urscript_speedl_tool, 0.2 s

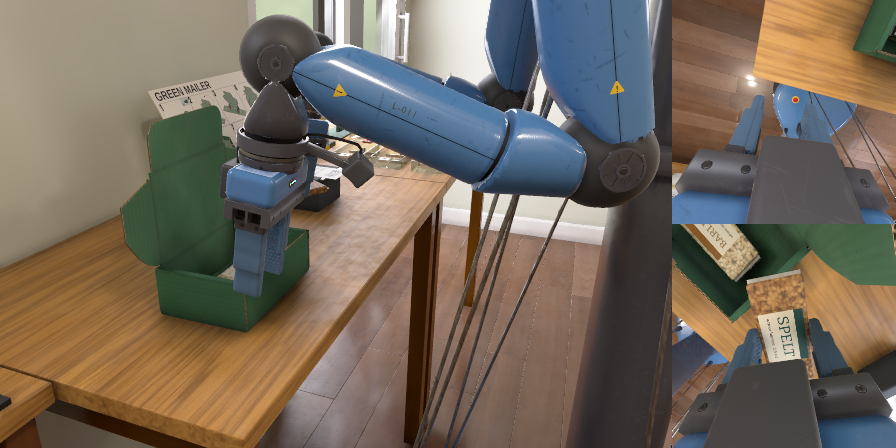R -80 305 979, -19 98 -9, -62 -5 78, 57. L -81 271 561, -14 99 4, 30 0 95, 45. Base. Camera 439, 0 36 93, 100 0 0

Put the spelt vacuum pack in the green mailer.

speedl(in_tool([0.225, -0.125, 0.094, 0.25, 0.01, -0.83]), a=5) # right
rq_move(136) # right
speedl(in_tool([0.000, 0.000, 0.000, 0.00, 0.00, 0.00]), a=5) # left
rq_move(132) # left
set_base([0.000, 0.000, 0.00])
